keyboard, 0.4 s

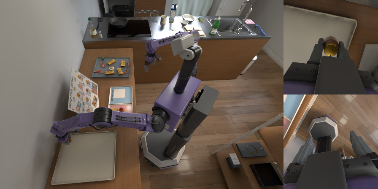R 84 766 862, 0 100 0, 57 0 82, 94. L -504 970 310, -15 99 -1, -8 0 100, 37. Base. Camera 1044, 2 80 60, 100 -2 0

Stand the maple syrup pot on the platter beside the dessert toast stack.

L> d85 r20 w27 x3
